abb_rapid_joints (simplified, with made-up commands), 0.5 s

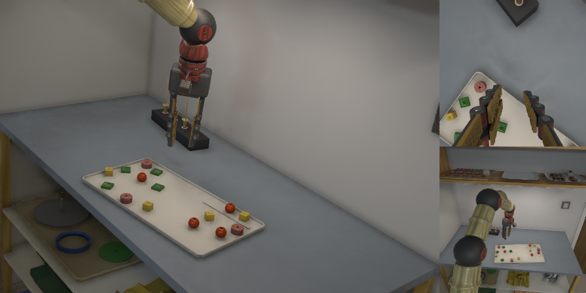R joints -4 32 17 77 7 53 -61, 709 78 99, 1 10 -99, 87 -49 -4, 36. Torso joints 29. Base. Camera 133 -1196 691, 43 81 -40, 90 -42 12
MoveAbsJ [-4.2,31.8,16.8,77.3,7.2,53.0,-60.6], v10, fine, tool0;
g_MoveTo 36.2;
Set_torso [28.7];
Set_base [0.0,0.0,0.0];

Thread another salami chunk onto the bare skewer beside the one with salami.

MoveAbsJ [-0.1,18.6,22.9,94.4,2.8,43.7,-29.1], v300, fine, tool0;
Set_base [-0.1,0.1,0.0];
